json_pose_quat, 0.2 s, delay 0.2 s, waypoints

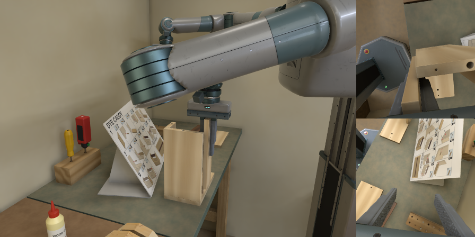R 556 -459 335, 1 34 -94, 100 -2 0, 82. L 357 23 181, -1 0 -100, 96 -27 -1, 15. Base. Camera 395 825 538, 7 -95 -30, -100 -7 0
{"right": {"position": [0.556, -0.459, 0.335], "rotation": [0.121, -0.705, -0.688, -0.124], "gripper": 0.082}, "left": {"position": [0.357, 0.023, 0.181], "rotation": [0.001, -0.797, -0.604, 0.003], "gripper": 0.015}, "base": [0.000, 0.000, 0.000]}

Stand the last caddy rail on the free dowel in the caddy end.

{"right": {"position": [0.556, -0.460, 0.334], "rotation": [0.123, -0.703, -0.689, -0.123]}, "left": {"position": [0.371, 0.021, 0.155], "rotation": [0.000, -0.797, -0.604, 0.001], "gripper": 0.000}, "base": [0.001, 0.000, 0.000]}
